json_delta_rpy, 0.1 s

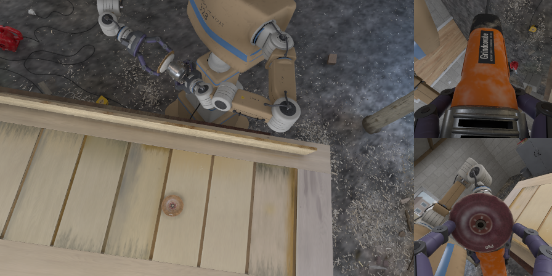R 400 74 1288, -35 93 -14, 68 15 -72, 83, tips 0 -49 146, 0 51 147. L 331 96 1198, -15 -84 -52, 77 23 -60, 51, tips 0 36 145, 0 -31 147. Camera 747 646 2216, -30 -24 -93, -79 60 10

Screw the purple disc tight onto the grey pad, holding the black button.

{"right": {"grip": 0.54, "thumb": {"thumb_x": 0.0, "thumb_y": 2.3, "thumb_z": 0.1}, "index": {"index_x": 0.0, "index_y": -1.9, "index_z": -0.4}}, "left": {"grip": 0.28}}
